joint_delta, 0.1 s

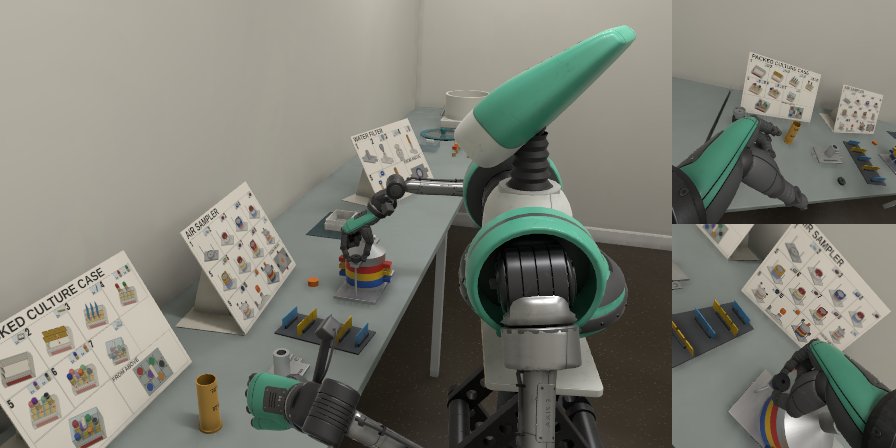R joints -45 62 43 116 70 -56 1, 378 -461 129, -2 0 -100, 100 9 -2, 12, tips 15 28 124, 15 66 125, 6 44 64, -10 42 58, -22 41 52. L joints -6 26 36 122 86 -86 21, 377 284 242, 0 -82 -57, -100 1 -1, 68, tips 15 9 124, 15 -103 125, 6 -44 74, -10 -40 66, -21 -39 60. Torso joints 349. Base. Camera 154 1067 828, 17 -92 -36, -98 -18 -1

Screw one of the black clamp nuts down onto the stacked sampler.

R530496446572259420885488t502503500i500496499m500500503r500500503l500499503 L500500499500499501500499t500500500i500500500m500500500r500500500l500500500 B500500500
